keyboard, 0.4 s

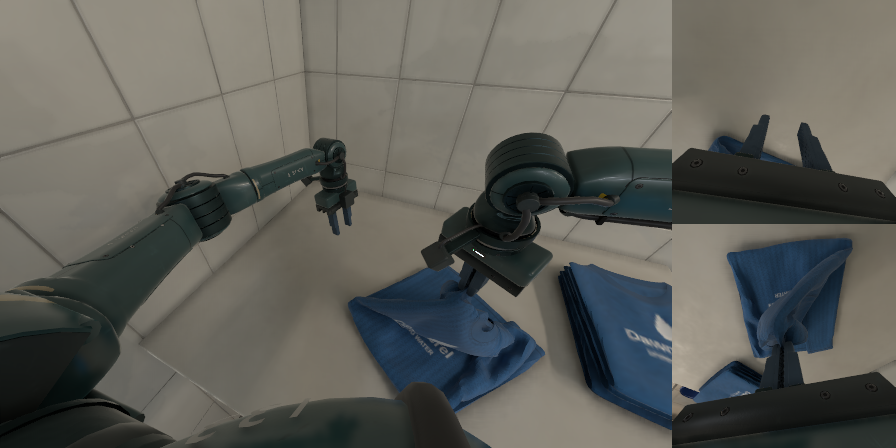R 210 316 227, 15 98 11, -57 0 82, 3. L 17 434 509, 15 99 -8, 68 -5 73, 40. Base. Head 18 40. Camera 1341, 0 64 77, 100 0 0

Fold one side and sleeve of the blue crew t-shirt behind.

R> a1 r1 s3 x2
